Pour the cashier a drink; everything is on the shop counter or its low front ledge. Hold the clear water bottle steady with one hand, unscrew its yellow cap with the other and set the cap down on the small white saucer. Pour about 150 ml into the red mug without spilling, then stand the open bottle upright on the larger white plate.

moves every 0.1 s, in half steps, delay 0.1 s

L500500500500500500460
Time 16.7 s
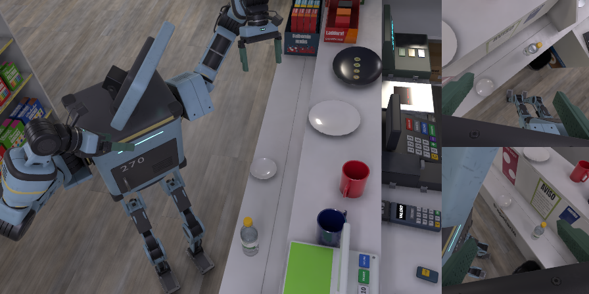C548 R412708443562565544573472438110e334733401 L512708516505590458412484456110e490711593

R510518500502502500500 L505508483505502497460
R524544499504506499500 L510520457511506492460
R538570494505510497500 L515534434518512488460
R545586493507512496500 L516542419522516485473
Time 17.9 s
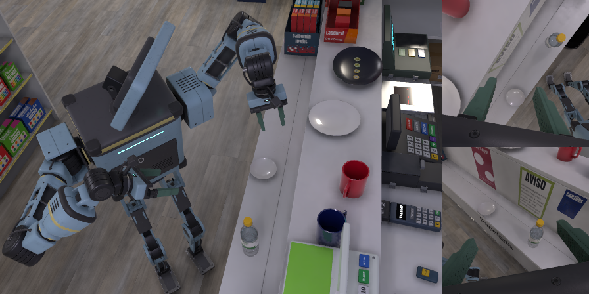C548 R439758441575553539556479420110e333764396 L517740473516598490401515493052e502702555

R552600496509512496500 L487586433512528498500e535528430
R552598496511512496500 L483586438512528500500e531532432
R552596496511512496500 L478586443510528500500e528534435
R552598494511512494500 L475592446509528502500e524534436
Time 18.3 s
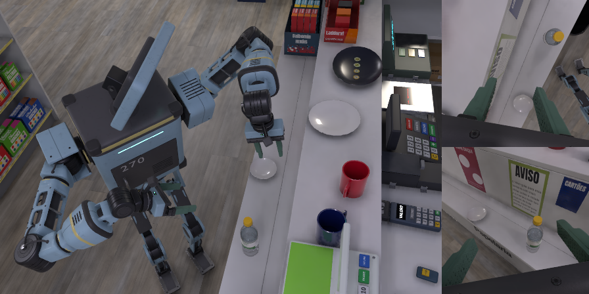C548 R450780440580547536549484414110e336777397 L514759460515599496403516516052e509708540

R552598494509512494500 L470592451509528504500e525540440
R550596496509512496500 L467592456507528505500e523544442
R550598496511512496500 L463594458506528507500e523552444
R552600496511510494500 L458596462506528509500e518550445
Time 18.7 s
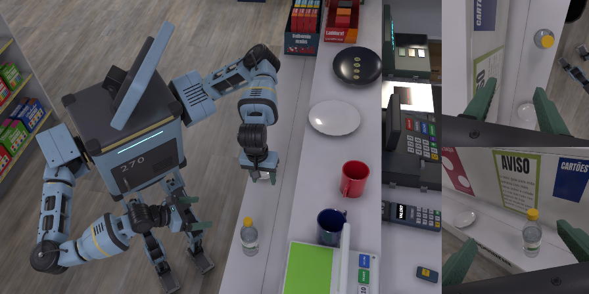C548 R461801440585542533541489409110e341791400 L506780450511599499408510537052e514718527

R552596494511510494500 L455590468504528509500e512546451
R550598494511510496500 L454586475502526510500e516552460
R548592494511510494500 L457574480500522510500e516548466
R548590494511510494500e517536521 L462566483500518510500e506538470
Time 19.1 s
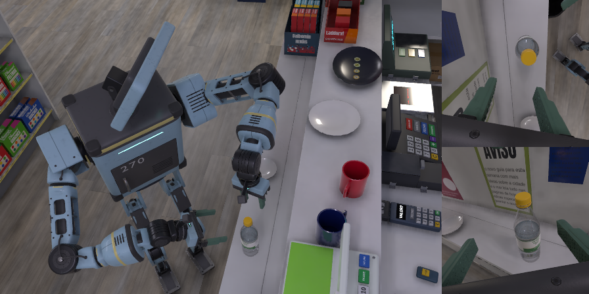C548 R472821439589535530534495406110e348804407 L497798444503600500416503554052e517728517

R542584496509510496500e529542533 L471546489502538508500e506530478
R538564494507508496500 L487514495501570504500e505518495
R524550499506506499500 L498504500500592500500e506514501
R510522498 L502502502500598500500
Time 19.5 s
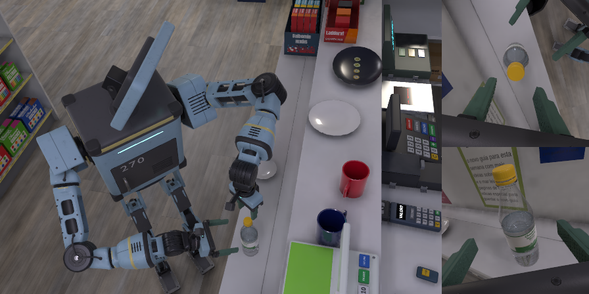C548 R480836439591531527529500404110e354811412 L493803443500600500448500586052e518733514

L500500500500598500500e508520500
L500498500500598500500
L500502502502600498500
L500500500500600500500
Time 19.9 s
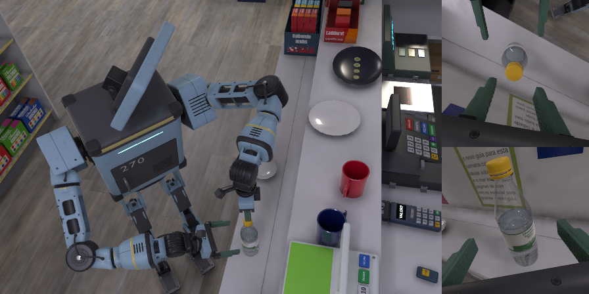C548 R480837438591531527528500404110e354811412 L493804443500600500518500598052e519736515

L500500498500600500500
L500500500500600500500
L500500500502600498500
L500500500502600498500e504514499
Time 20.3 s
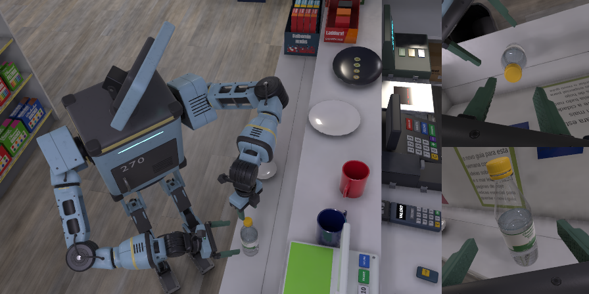C548 R480837438591531527528500404110e354811413 L493804443500600500580500560052e520737515

L500500500500600500500
L500500500500600500500
L500502500500574500500
L500500500500536500500
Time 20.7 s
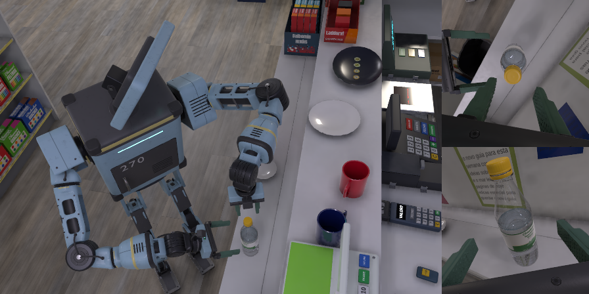C548 R480837438591531527528500404110e354811413 L493804443500600500600500497052e520739515

hold
R500500500
hold
R517510505
R546528513500500500495
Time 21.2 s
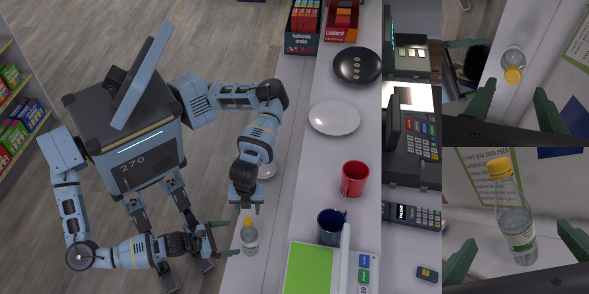C548 R480837438591531527528500404110e355811413 L493804443500600500600500494052e520739515

R563536520
R565538519500500500495e569498521
R554534516e557508527
R543528512502500500495e544520536
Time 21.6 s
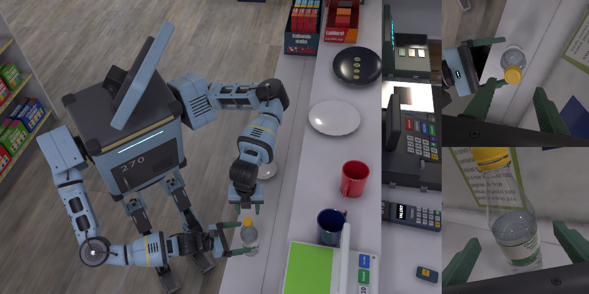C548 R493844442591531527529500404100e369812418 L493804443500600500600500494052e521740515

R528516507e527518531
R511510504500500500495e511508514
Re502502502
R500502498500500500495
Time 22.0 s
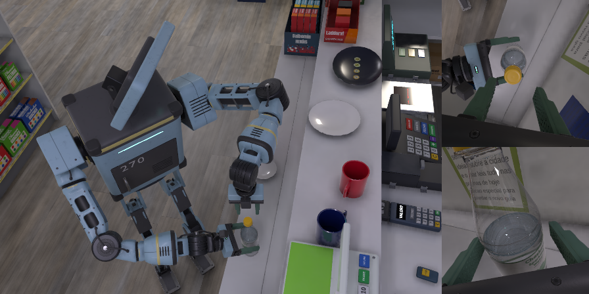C548 R497847444591531528529500404090e372814422 L493804443500600500600500494052e521740515

hold
R500500500500500500495
hold
R500500500500500500495
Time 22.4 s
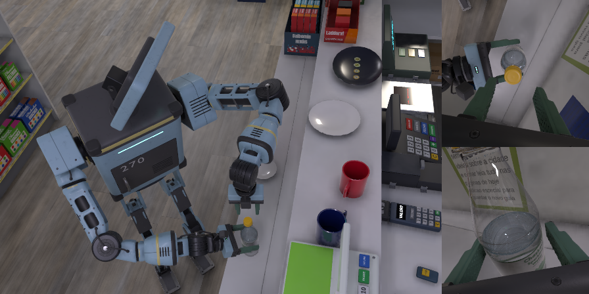C548 R497848444591531528529500404080e372814422 L493804443500600500600500494052e521739515

hold
R500500500500500500495
hold
R500500500500500500495
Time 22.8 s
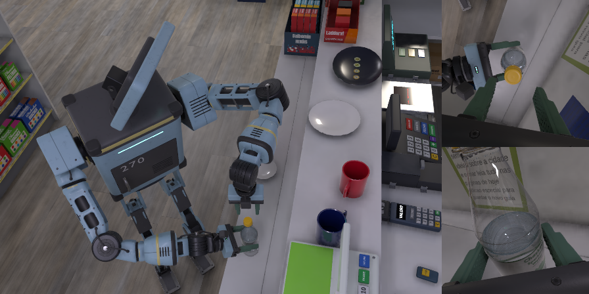C548 R497848444591531528529500404070e372814422 L493804443500600500600500494052e521739515

hold
R500500500500500500495
hold
R500500500500500500495
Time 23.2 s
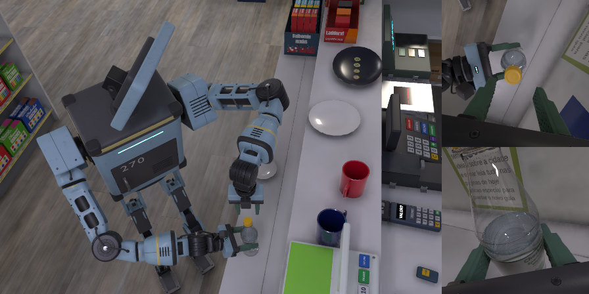C548 R497847444591531528529500404062e372814422 L493804443500600500600500494052e521739515

hold
hold
R500500500500500500495
hold
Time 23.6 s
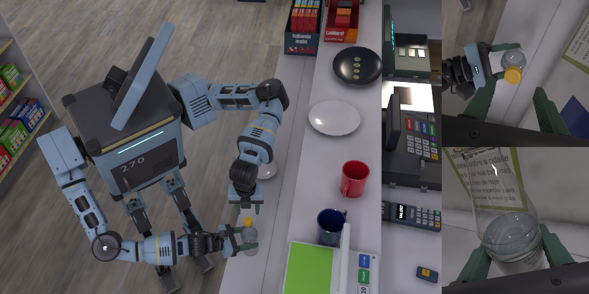C548 R497847444591531528529500404059e372814422 L493804443500600500600500494052e521739515

R500500500500500500505
hold
R500500502500500500505 L500500500500500500494
L498512498
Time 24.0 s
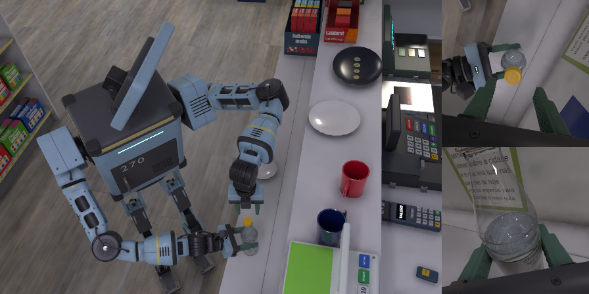C548 R498847444591530528529500404057e372814422 L493804443500600500600500494052e521739515

L495534497
L495546497502498500500e502524487
L497546496e502524489
L500540498500500498500e503520493
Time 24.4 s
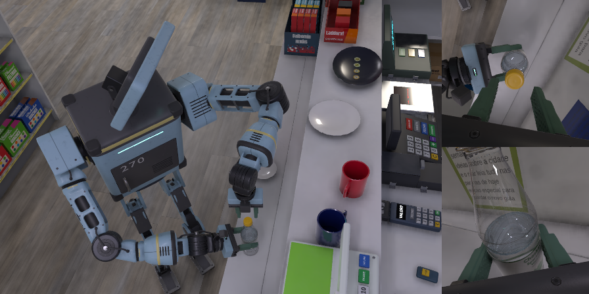C548 R498847444591530527529499404057e372814422 L493811442500600501600500495046e521743513

L500534500
L498522500
hold
L500502500
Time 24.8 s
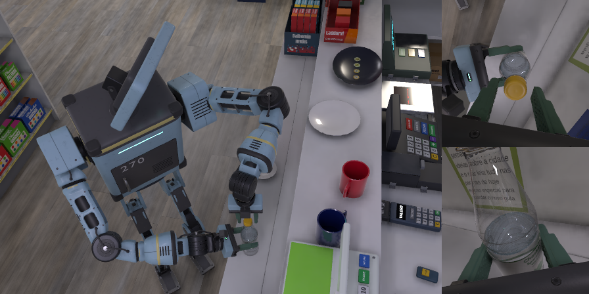C548 R498847444591530527529499404057e372814422 L492817442501600500600499494046e521745512

L500500500500500500492
hold
L500500500500500500492
hold
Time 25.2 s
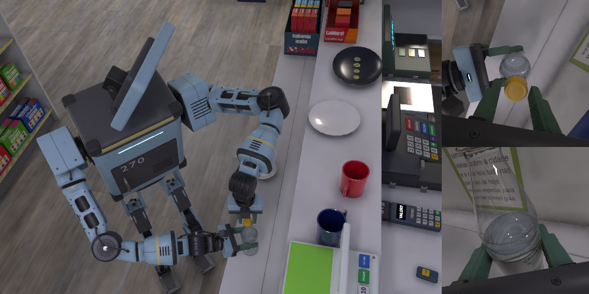C548 R498847444591530527529499404057e372814422 L492817442501600500600499494032e521745512

R500500500 L500500500500500500492
hold
hold
L500500500500472500500
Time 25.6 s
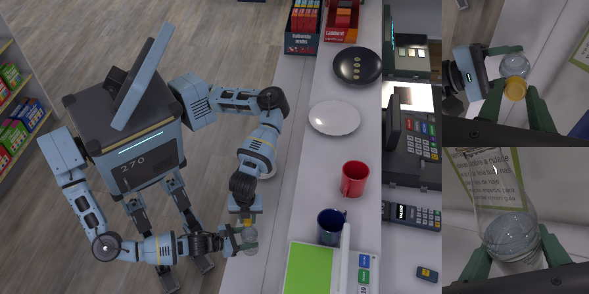C548 R497847444591530527529499404057e372814422 L492817442501600500600499494030e521745512

L500500500498428500500
R500500500502500500505 L502500500498398500500e498492500
L502500500498390500500
L502500500498390500500e498492500
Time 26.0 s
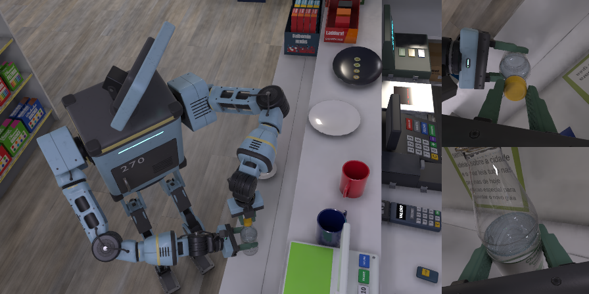C548 R497847444591531528530500405057e372814422 L492817442500600500589500546030e520743512

L502500500498390500500
L502500500498392500500e498494498
L500500500498392500500
R500500498 L500500500498390500500
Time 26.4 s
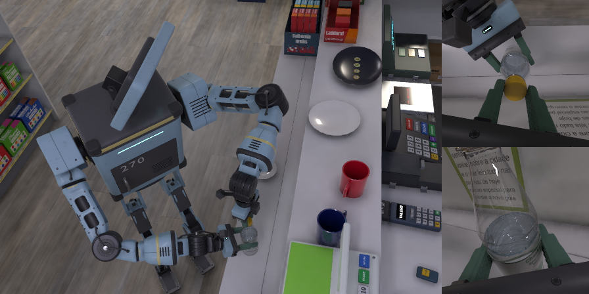C548 R498847444591531528530499405056e372814422 L492817442500600501528499596030e520741511

L500500498498392498500e496488501
L502500498498390498500
L502500500496390499500
L502500500496392499500e498490502
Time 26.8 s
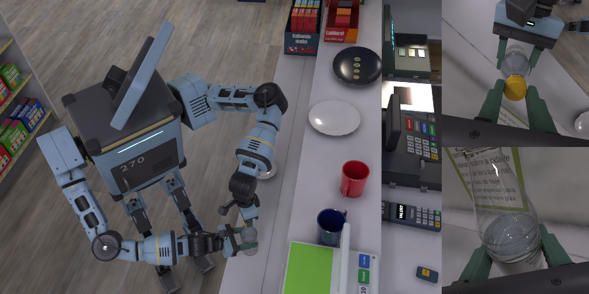C548 R498847444591530528530499405056e372815423 L492816442500600501450499586030e518738510

L502500500496392499500
L502500500498392498500
L502498500497390496500e494484499
L502498500497390496500
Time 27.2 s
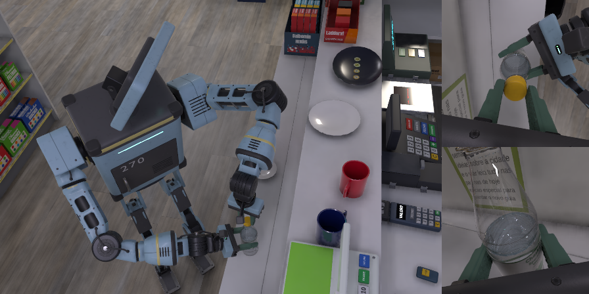C548 R497847444591530528530499405056e372815423 L492816442499600501403499524030e517736510

L502498500500392498500
L502498502500392498500
L502498502500392498500e493488497
L500498502500392498500e498496498
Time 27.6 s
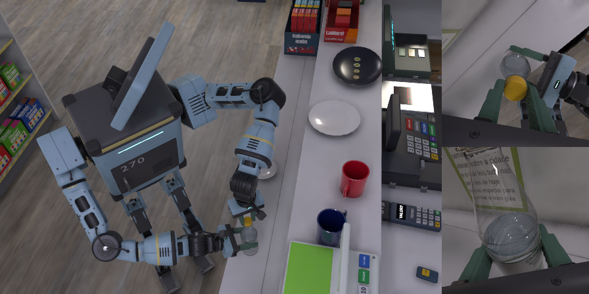C548 R498847444591530528530499404056e372815423 L492816442500600500415499447030e516733510

L502498502500390498500e497498496
L500498500500390498500e497498496
L500498500500390500500e497498496
L500498500500390500500e497498496
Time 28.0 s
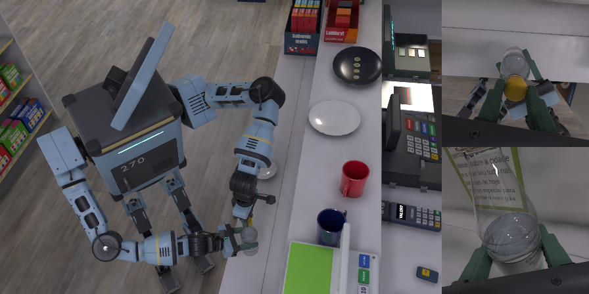C548 R498847444591530528530499404056e372815423 L492816442501600500480500402030e516732510

L500498502500390500500e500500500
L500496500498420500500e502504502
L500496500500464500500
L500496500e505506505
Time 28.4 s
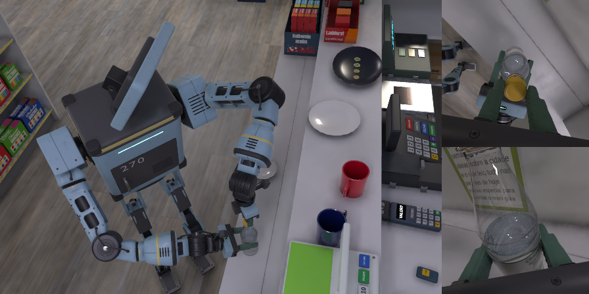C548 R498847444591530528529500404056e372815423 L492815442501600500544499410030e516732510

hold
hold
R500500502500500502500 L500500500500500500500
hold
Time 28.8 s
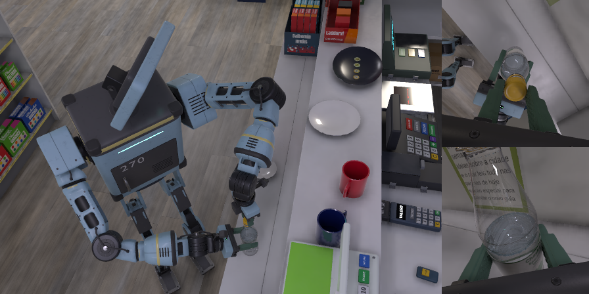C548 R498847444591530528529500404056e372814423 L492815442501600500545500411030e516733510

hold
L500496500
L500478500
L501460506500502500500
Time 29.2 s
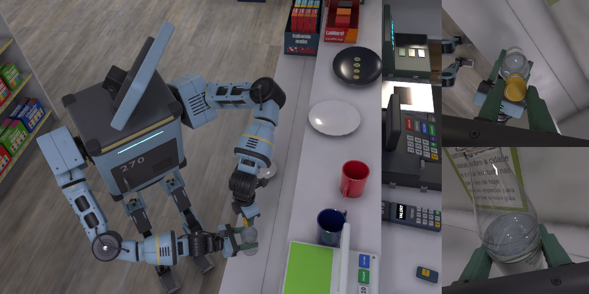C548 R498847444591531528529500404056e372814422 L492814442501600500545500411030e516732511

L506466538500514500500
R500500500500500500540 L511480573500526500500
R500500500500500500540 L517496594500534502500e535510591
R500500500500500500540 L519508602502538502500e536522597
